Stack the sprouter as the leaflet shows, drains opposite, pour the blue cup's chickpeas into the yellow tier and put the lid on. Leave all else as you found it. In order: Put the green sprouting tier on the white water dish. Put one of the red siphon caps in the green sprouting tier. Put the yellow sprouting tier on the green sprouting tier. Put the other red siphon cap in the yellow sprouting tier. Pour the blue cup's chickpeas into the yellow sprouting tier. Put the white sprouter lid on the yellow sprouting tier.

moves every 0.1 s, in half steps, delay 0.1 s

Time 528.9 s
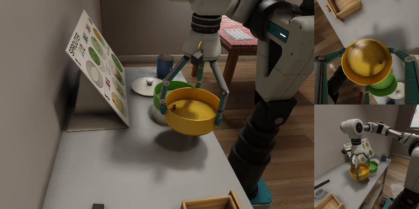C537 R526589369503600500435502576143t500423700i568539700m432540700e503522453

R501458598507564497500
R501458598507564497500
R500460596507564497500
R500466596507564497500
R501478595507564497500e524482600
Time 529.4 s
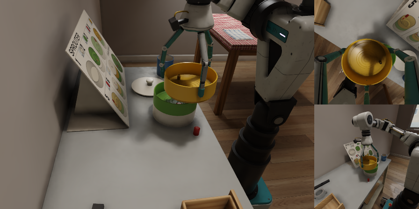C537 R526580392506600501481500598143t500423700i568539700m432540700e504516475

R501510584505558497500
R500542569506546499500
R500556542504528498500
R502548517504514498500
R504530503
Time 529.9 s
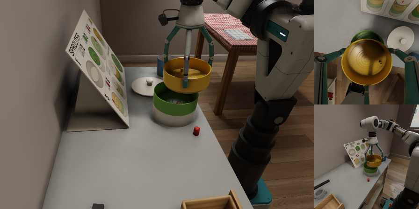C537 R525586408508600502517497599143t500423700i568539700m432540700e508517493

R504516498
hold
hold
hold
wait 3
R491500491
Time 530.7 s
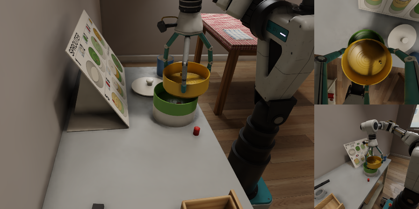C537 R525589408509600503518496598143t500423700i568539700m432540700e507519494

R482504486501500502500
R477506485
R478508486
R484508490
R488510494
